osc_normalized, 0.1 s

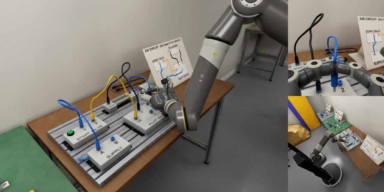R 716 -110 179, 73 -68 -7, -68 -73 0, 0, tips 0 -13 158, 30 95 176, 0 7 161, -30 95 176. Base. Camera 445 615 590, 33 -80 -50, -92 -38 -1

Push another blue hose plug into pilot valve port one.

[0.021, -0.016, -0.035, 0.000, 0.000, 0.000, 1.00, 0.000, 0.000, 0.000, 0.000, 0.000, 0.000, 0.000, 0.000, 0.000, 0.000, 0.000, 0.000, 0.000, 0.000, 0.000]
